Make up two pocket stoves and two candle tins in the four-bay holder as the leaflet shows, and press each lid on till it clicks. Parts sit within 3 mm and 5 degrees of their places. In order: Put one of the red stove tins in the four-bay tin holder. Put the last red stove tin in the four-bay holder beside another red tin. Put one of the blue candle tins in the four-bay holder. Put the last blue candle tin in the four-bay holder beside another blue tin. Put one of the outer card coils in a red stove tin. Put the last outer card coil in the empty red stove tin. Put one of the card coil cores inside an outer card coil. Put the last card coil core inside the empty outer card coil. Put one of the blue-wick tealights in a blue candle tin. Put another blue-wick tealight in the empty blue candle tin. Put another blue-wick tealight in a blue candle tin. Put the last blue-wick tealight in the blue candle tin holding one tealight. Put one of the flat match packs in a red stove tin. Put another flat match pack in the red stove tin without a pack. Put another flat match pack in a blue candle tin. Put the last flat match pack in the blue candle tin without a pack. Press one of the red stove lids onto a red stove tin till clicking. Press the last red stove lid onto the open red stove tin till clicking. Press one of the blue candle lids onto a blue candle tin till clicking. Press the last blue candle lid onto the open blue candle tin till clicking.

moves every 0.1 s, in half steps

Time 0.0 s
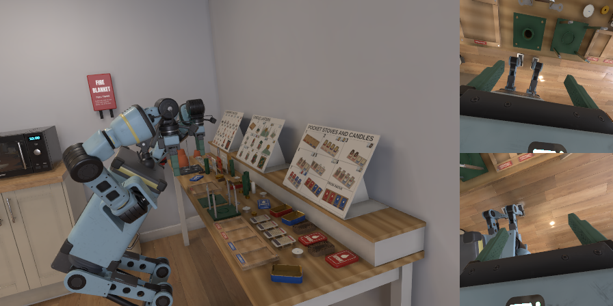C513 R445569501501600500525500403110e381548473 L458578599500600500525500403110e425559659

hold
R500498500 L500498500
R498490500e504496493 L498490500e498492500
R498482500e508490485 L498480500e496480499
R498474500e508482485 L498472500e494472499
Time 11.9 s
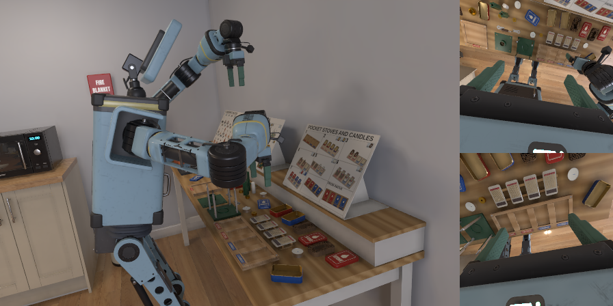C513 R519588503500600500531500405110e493550433 L507504563500600501532500405110e453485606

hold
hold
hold
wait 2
L498514512e497498522
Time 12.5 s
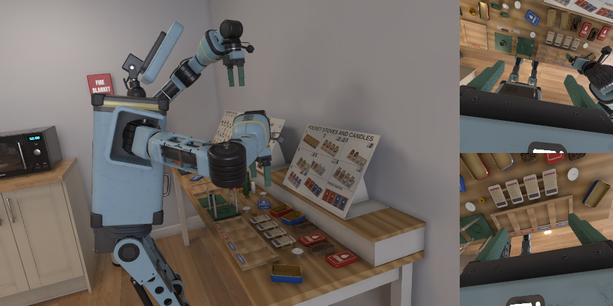C513 R519588503500600500531500405110e493550433 L507504563500600501532500405110e453485606

L496534526500500500460e491496550
L491560550500500500460e485500583
L487584569500500500460e484512604
L488600580499500502470e486532611
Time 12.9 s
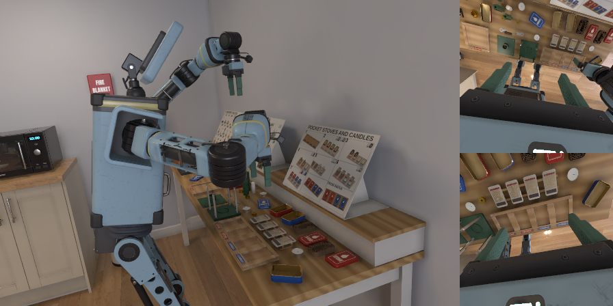C513 R519588503500600500531500405110e493550433 L505517573501600501532501405078e450486622

L488600580
L486598579
L484600579
L485602581e475548580
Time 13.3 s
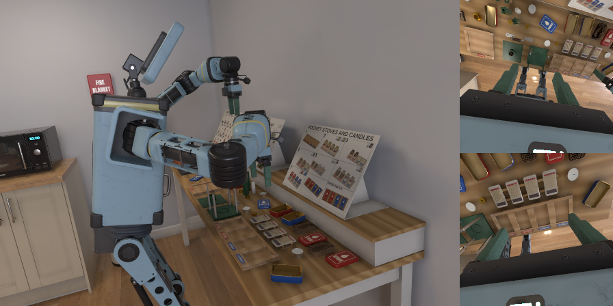C513 R519588503500600500531500405110e493550433 L502539590500600501532501405063e447496643

L487600582e471548575
L488600580e469558572
L486602579e471566566
L486600579500498500500e465560560
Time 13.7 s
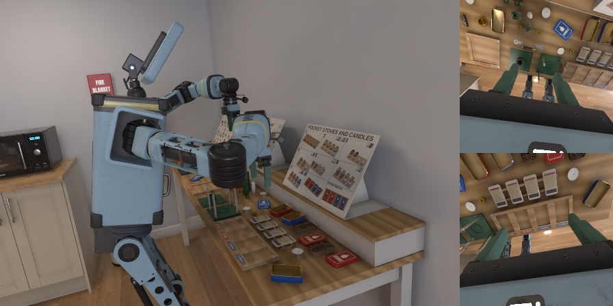C513 R519588503500600500531500405110e493550433 L499560607500600500531500405063e440508658

L485600581e463556553
L488600580e462552547
L488602580e462552543
L486600579500500500500e461550538
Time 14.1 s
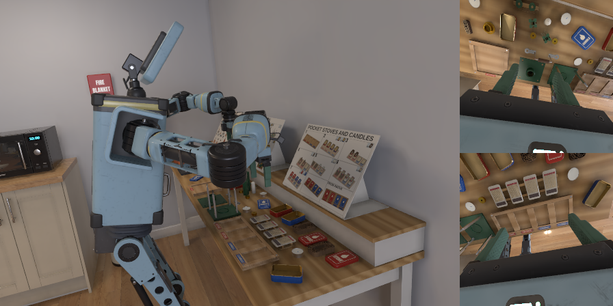C513 R519588503500600500531500405110e493550433 L496583625500600500532500405063e432520668

L488598580e463546532
L488602580e467546525
L486602579500500500500e468546522
L486602577e472544516
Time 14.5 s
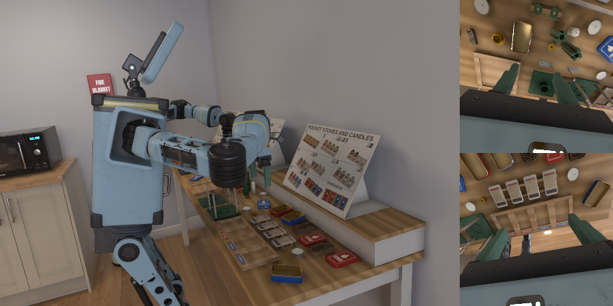C513 R519588503500600500531500405110e493550433 L493604642500600500532500405063e425530674

L488602574e479544512
L492592560e487540507
L493580542e496534501
L497556522
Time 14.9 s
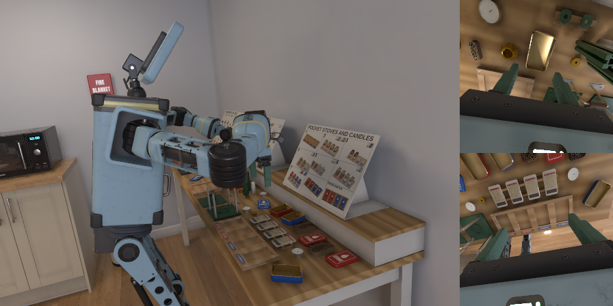C513 R519588503500600500531500405110e493550433 L490625655499600500532500405063e422539675

L498536506
L501516498
L500504500
L500500500
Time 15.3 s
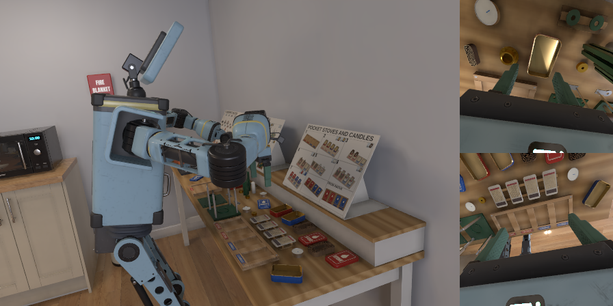C513 R519588503500600500531500405110e493550433 L490629656500600500532500405063e423541675

hold
L503502499
L508510496
L513520492498502499500
L513524492
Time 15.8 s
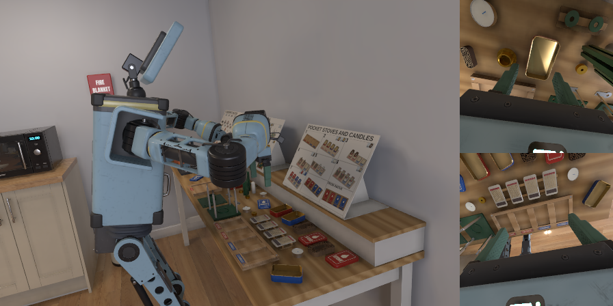C513 R519588503500600500531500405110e493550433 L492632655500600500531500405063e424543674

L513524493
L510524495
L508526496
L503530497
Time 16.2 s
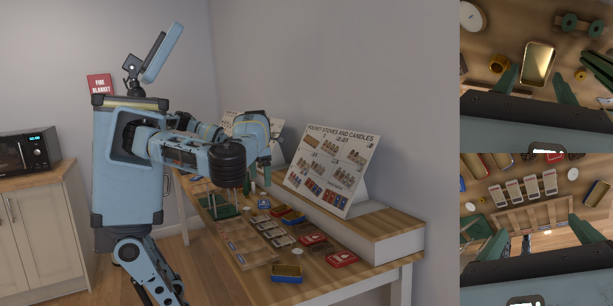C513 R519588503500600500531500405110e493550433 L494637654500600499531499405063e427546672

L500532500
L499522502
L500510500
L500502500
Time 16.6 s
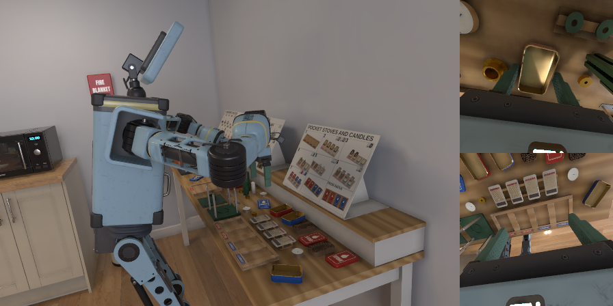C513 R519588503500600500531500405110e493550433 L494642654500600499531499405063e428549671

hold
L500500500500500500486
hold
hold
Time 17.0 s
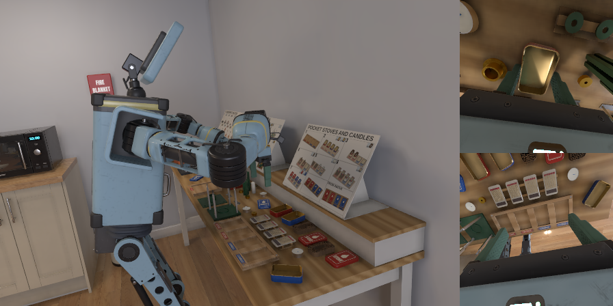C513 R519588503500600500531500405110e493550433 L494642654500600499531499405055e428549671

hold
L500500500500502500492
hold
L500500500500500500500
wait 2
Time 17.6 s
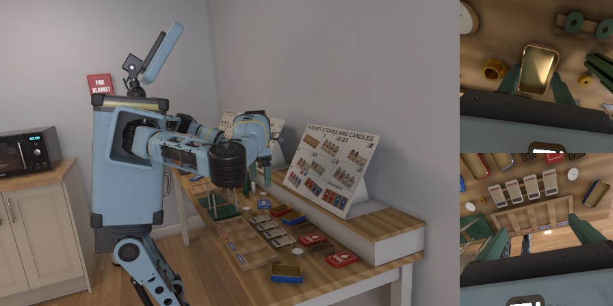C513 R519588503500600500531500405110e493550433 L494642654500600499530499405055e428549671

L500482500
L500460500e495472509
L502424501
L500398500
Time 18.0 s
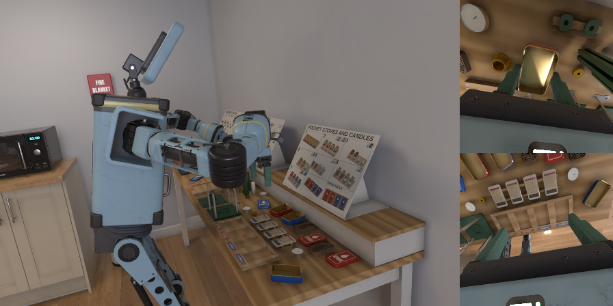C513 R519588503500600500531500405110e493550433 L494630654500600500530499405055e427544673

L501380498
L498380493e482444511
L498390466
L497408436
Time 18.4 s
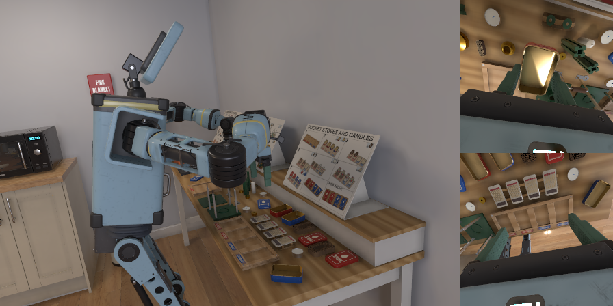C513 R519588503500600500531500405110e493550433 L494606649501600499531499405055e422532675

L494442406501498503500
L496468386e539480476
L494488377e550486467
L494494377e556490463
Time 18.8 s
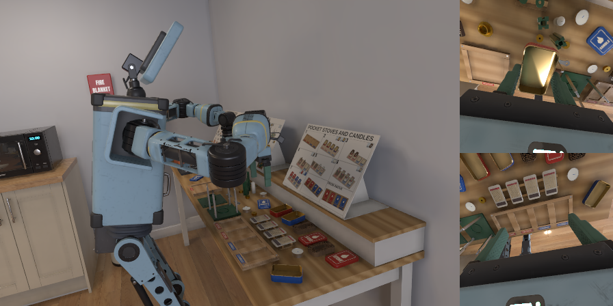C513 R519588503500600500531500405110e493550433 L493599625500600500532500405055e430528671

L492500376e560494456
L492502376e564496449
L495498375500498500500e565496440
L492502376e565500432
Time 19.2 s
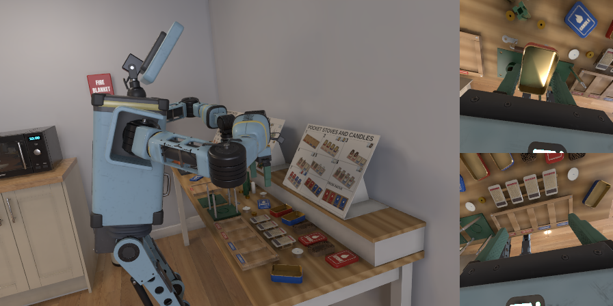C513 R519588503500600500531500405110e493550433 L492600598500600500533500405055e444527660

L494500377e562498427
L494500377e560502420
L492500376e556504413
L494498377e552502407
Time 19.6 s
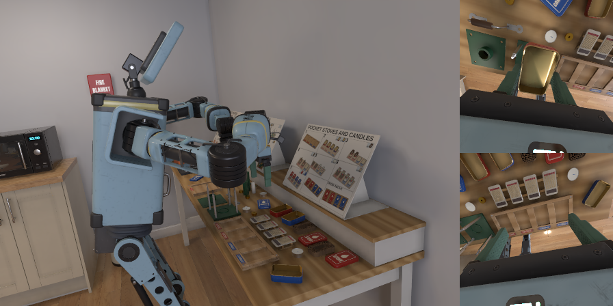C513 R519588503500600500531500405110e493550433 L491599574500600500533500405055e458527642

L492504376500498500500e545506401
L492510378e540512397
L494522383e532518397
L495550394e524536403
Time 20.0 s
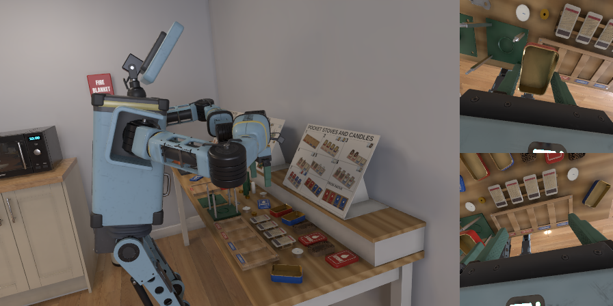C513 R519588503500600500531500405110e493550433 L490604545499600501534501406055e467529620

L497580428e512550426
L499602462499498497500
L500604487
L498588499
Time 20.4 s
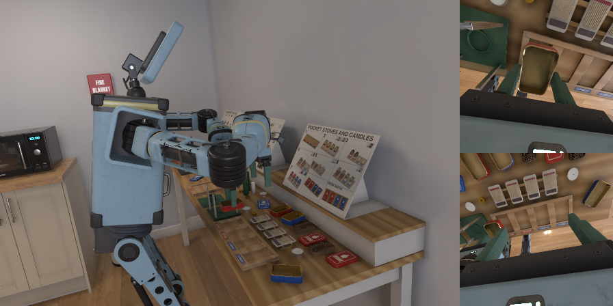C513 R519588503500600500531500405110e493550433 L489624537500600500534500406055e469542607

L501562504
L499538502500500500500
L500518500
hold
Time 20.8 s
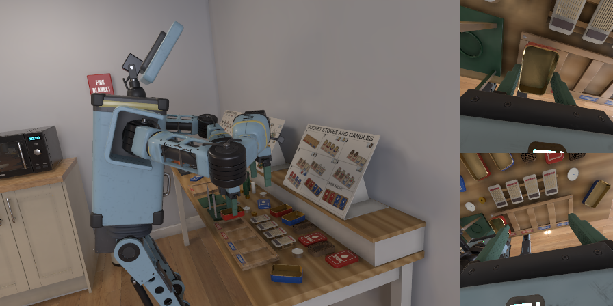C513 R519588503500600500531500405110e493550433 L489631537500600500534500406055e468548606

hold
hold
L496512499500502500500
L493524496500504500500e500508492
L491530495
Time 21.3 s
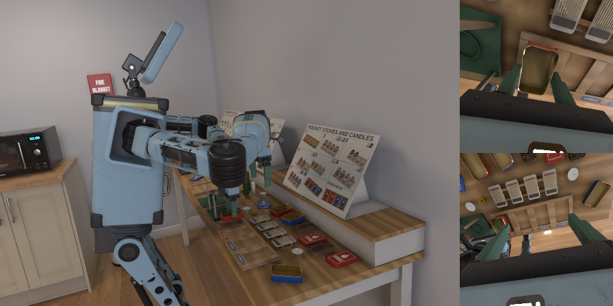C513 R519588503500600500531500405110e493550433 L489633537500600500533500406055e468549606

L495528496500502500500
L498526499
L500522500
L500514500
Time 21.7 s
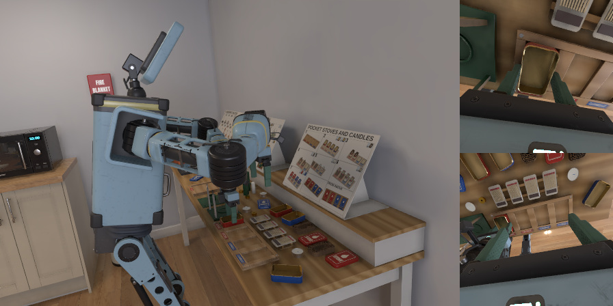C513 R519588503500600500531500405110e493550433 L488638536500600500532500405055e468552604

L500508500500500500510
L500504500500500500509
hold
hold
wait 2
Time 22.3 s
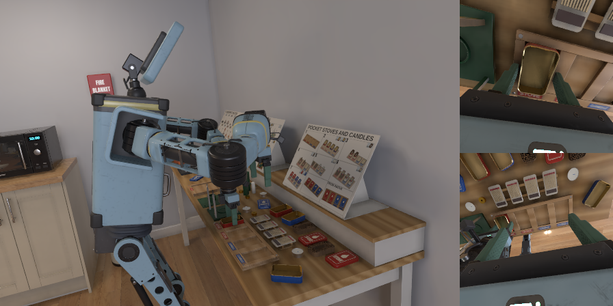C513 R519588503500600500531500405110e493550433 L488640536500600500532500405064e468553604

R506510514 L500482500
R514522536500498500460 L498464506500500500460
R529540563500494500460 L495450536500500500460
R538554587500492500460 L488446572500500500467e500450575
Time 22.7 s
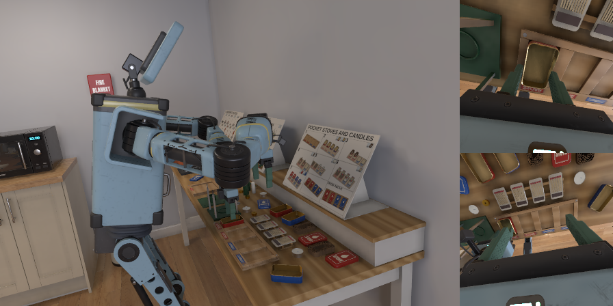C513 R521591508500600500532500405102e497553440 L488635537500600500532500405048e468549608

R541564603500492500469 L485452596e491450596
R543566605500492500500 L480464605e481458603
R543570603501490498500 L479472609499498502500e472466604
R544572602501490498500 L480472611e464466604
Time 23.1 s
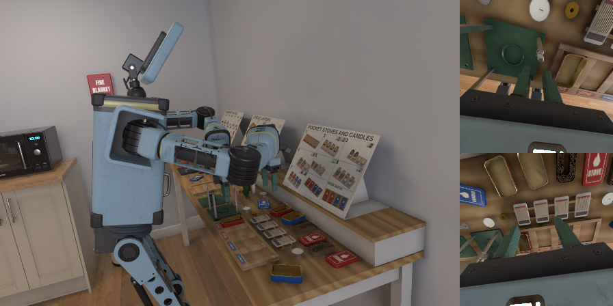C513 R531607533499600500539500408063e503560461 L483625561500600500532500405024e464539630

R543578599501492498500 L480474611e454468601
R540580592501492498500 L479478607e448472593
R530578572501492498500 L481484595e450478579
R520576550503494499500 L484492577e456486562
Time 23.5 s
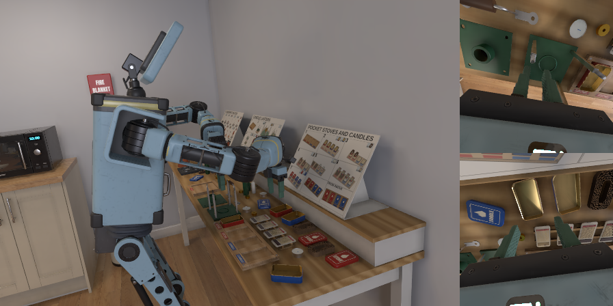C513 R538621550499600499544500410063e504565484 L479620581500600499533499406022e453533650

R513558527503496499500 L492504546e474498536
R507534511 L498514518e490504512
R502520501501498498500 L499516504
R502504501
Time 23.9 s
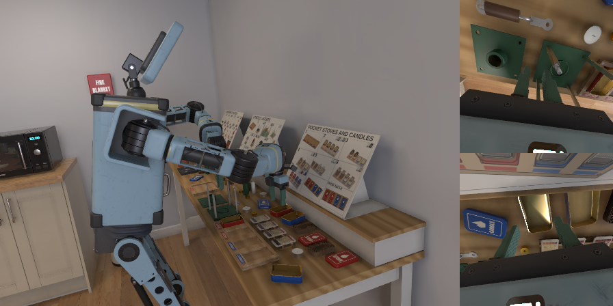C513 R540632555500600500547500412063e502568489 L478622590500600500533500405022e450533654

R500502500500500500500 L498500499500498500500
hold
L500500500
R501500498
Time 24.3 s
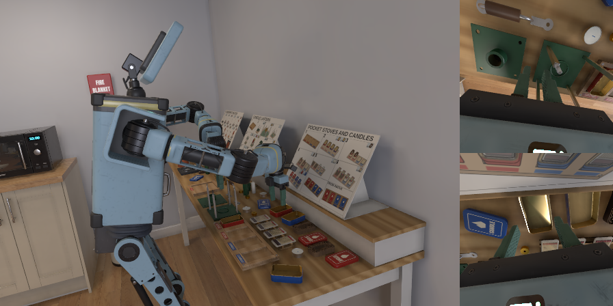C513 R540633556500600500547500412063e502568489 L477622590500600500534500406022e450533654

R501510496500502500500
R499518496500504500500
R499522496
R499522496500502500500
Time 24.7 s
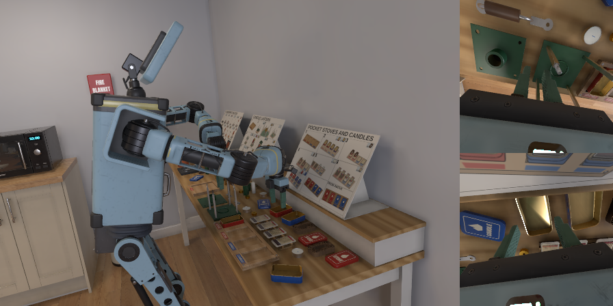C513 R540636555500600500545500411063e501570489 L477622590500600500534500406022e450534654

R499528497
R500532500
R500524500
R500510500
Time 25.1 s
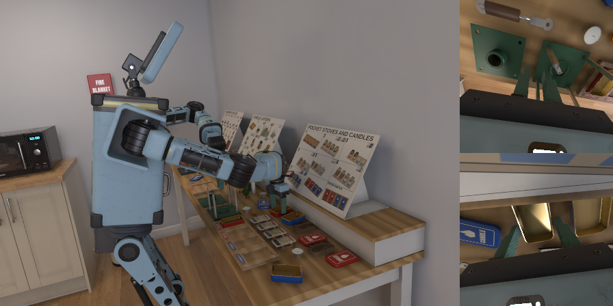C513 R540642554500600500545500410063e500572490 L477622590500600500533500406022e450534654

hold
hold
R500500500500500500486
hold
hold
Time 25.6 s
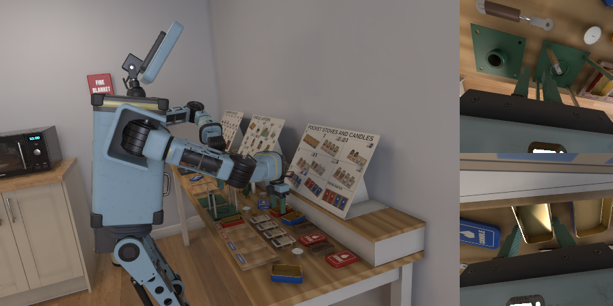C513 R540642554500600500545500411055e500572490 L477622590500600500533500406022e450534654

hold
hold
R500500500500500500492
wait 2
R500484500
R498462499
R487436496500502500500
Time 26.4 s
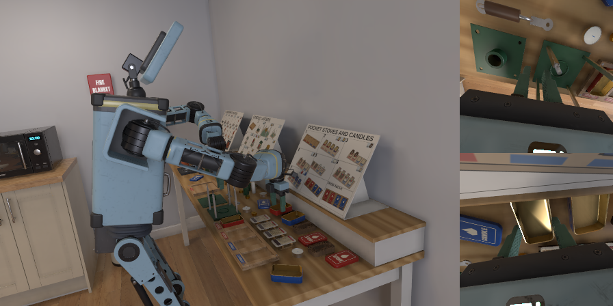C513 R540638554500600500545500411055e501571489 L477622590500600500533500406022e450534654

R469426486500504500500e516476455
R442448465500504500500e507490429 L500500500
R419482443499506502500e494508410
R409500430499506502500
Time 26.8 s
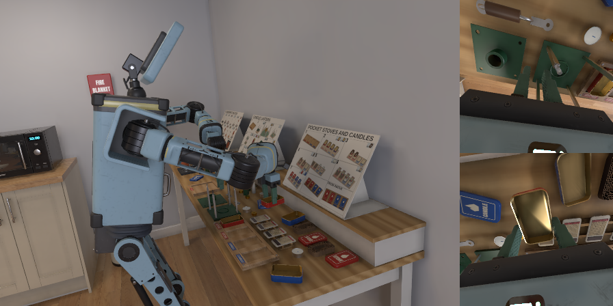C513 R531627549501600500542500409055e502569475 L477622590500600500534500406022e450534654

R411502424499506502500
R411502422499506502500
R411502422499506502500
R413504423499506502500
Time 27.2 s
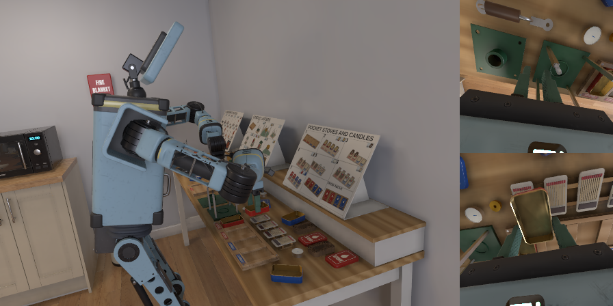C513 R510627531501600500538500407055e497572455 L477622590500600500533500406022e450534654

R416506426499506502500e464494420
R426512435499506502500
R439516447
R458520466499502502500
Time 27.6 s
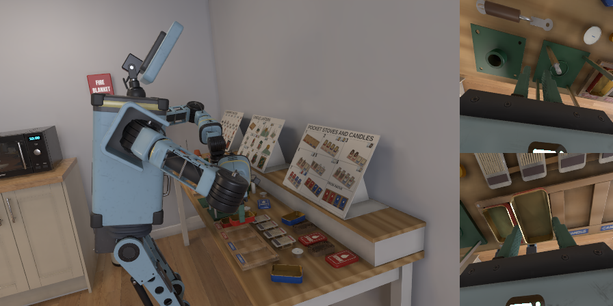C513 R496629518501600500534500406055e489571440 L477622590500600500533500406022e450534654

R480518483
R494512494
hold
hold
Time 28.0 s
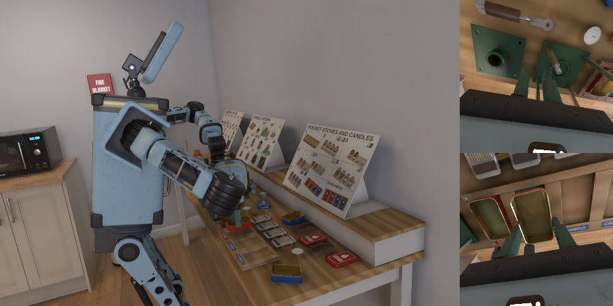C513 R492632514500600500534500406055e488571438 L477622590500600500533500406022e450534654

hold
R499520502500504500500
R499538504500506500500
R499538504502504501500
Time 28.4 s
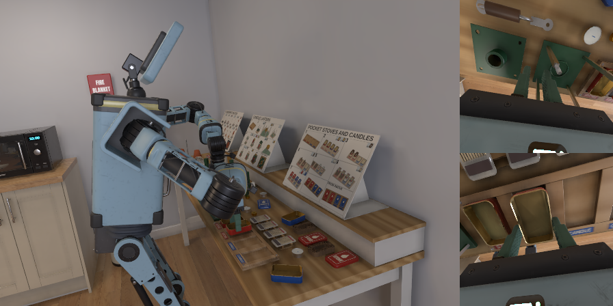C513 R492637515500600500531500405055e487573438 L477622590500600500534500406022e450534654

R501526503
R500516500
R500508500500500500510
R500502500500500500509
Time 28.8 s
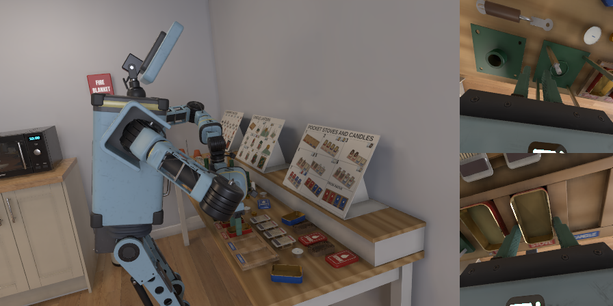C513 R492640515500600500531501405065e486575438 L477622590500600500533500406022e450534654

R500502500
hold
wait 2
R500482500
R506466502
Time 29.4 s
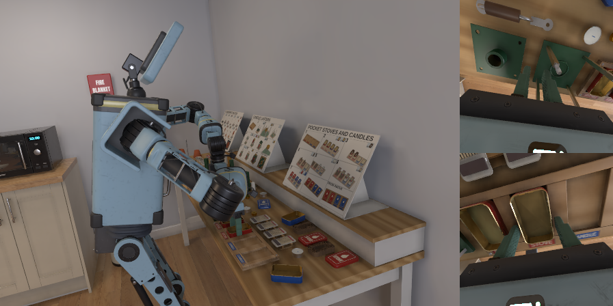C513 R492639515500600501531501405064e486575438 L477622590500600500533500406022e450534654

R539458510498496499500
R574462523498490499500
R599474531500488500500e538478541
R607488533500486500500
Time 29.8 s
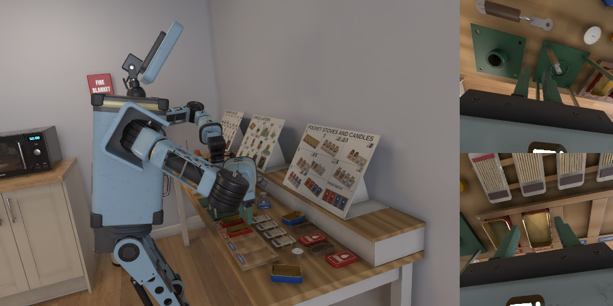C513 R506631519500600500536500407064e492571444 L477622590500600500533500406022e450534654

R611496533500486500500
R611500533500486500500
R611502533500488500500
R609504532498488499500
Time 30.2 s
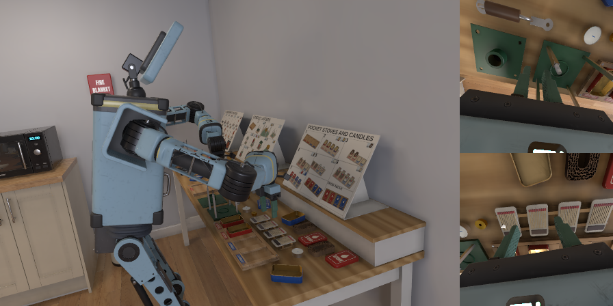C513 R526631526499600500545500411064e498569457 L477622590500600500533500406022e450534654

R596506528499488497500
R578508524501490498500
R552510516501494498500
R529512507501496498500
